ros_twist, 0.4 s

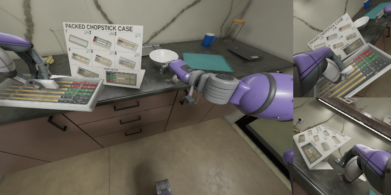R 516 -194 281, 62 19 -76, 73 22 64, 25, tips 15 26 124, 23 67 126, 7 66 125, -10 40 66. L 440 195 394, 0 0 -100, -92 39 0, 7, tips 16 -33 125, 21 -55 125, 5 -55 124, -13 -53 122. Base. Head -14 49. Camera 180 -19 555, 64 -16 -75, -25 -97 0

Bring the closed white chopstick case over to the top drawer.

right_twist: {linear: {x: 0.000, y: 0.000, z: 0.000}, angular: {x: 0.00, y: 0.00, z: 0.00}}
right_gripper: {position: 0.025}
right_thumb: {thumb_x: 0.000, thumb_y: 0.000, thumb_z: 0.000}
right_index: {index_x: 0.000, index_y: 0.000, index_z: 0.000}
right_middle: {middle_x: 0.000, middle_y: 0.000, middle_z: 0.000}
right_ring: {ring_x: 0.000, ring_y: 0.000, ring_z: 0.000}
left_twist: {linear: {x: 0.000, y: 0.000, z: 0.000}, angular: {x: 0.00, y: 0.00, z: 0.00}}
left_gripper: {position: 0.000}
left_thumb: {thumb_x: 0.000, thumb_y: 0.000, thumb_z: 0.000}
left_index: {index_x: 0.000, index_y: 0.000, index_z: 0.000}
left_middle: {middle_x: 0.000, middle_y: 0.000, middle_z: 0.000}
left_ring: {ring_x: 0.000, ring_y: 0.000, ring_z: 0.000}
cmd_vel: {linear: {x: -0.004, y: 0.045}, angular: {z: 0.004}}
head: {pan: 0.00, tilt: 0.00}
